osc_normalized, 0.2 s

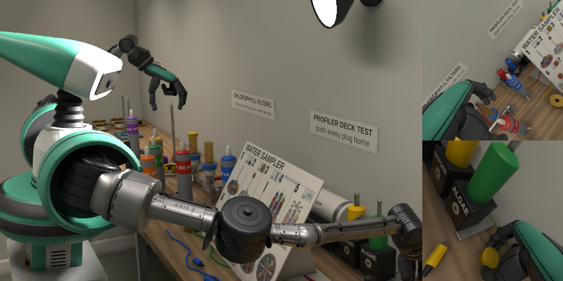R 679 -390 17, 0 -1 -100, 87 50 -1, 32, tips 15 22 124, 24 69 126, 6 70 125, -10 40 64, -21 39 57. L 395 355 354, 0 0 -100, -94 34 0, 62, tips 16 -8 124, 24 -86 126, 6 -86 126, -10 -40 66, -21 -39 60. Base. Camera -124 -1181 623, 38 89 -23, 91 -40 -4

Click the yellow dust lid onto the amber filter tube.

[-0.003, 0.004, 0.101, 0.001, 0.000, -0.025, 0.65, 0.001, 0.019, -0.007, -0.003, -0.010, -0.004, 0.000, -0.012, -0.003, 0.000, 0.000, -0.011, 0.004, 0.004, -0.011, 0.000, 0.000, 0.000, 0.000, 0.000, 0.000, -0.30, 0.000, 0.000, 0.000, 0.000, 0.000, 0.000, 0.000, 0.000, 0.000, 0.000, 0.000, 0.000, 0.000, 0.000, 0.000, 0.000, 0.000, 0.000]
